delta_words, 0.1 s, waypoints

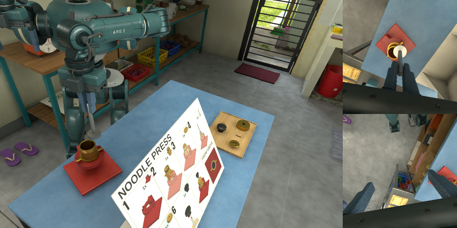R -499 314 733, 0 100 0, 100 0 5, 110. L -211 391 517, 0 100 0, 97 0 -25, 12. Base. Camera 662, 4 61 79, 100 -7 0

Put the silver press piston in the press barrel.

R right 0 L left 20 down 5 near 13 tipaway 0 close 11 B500500500
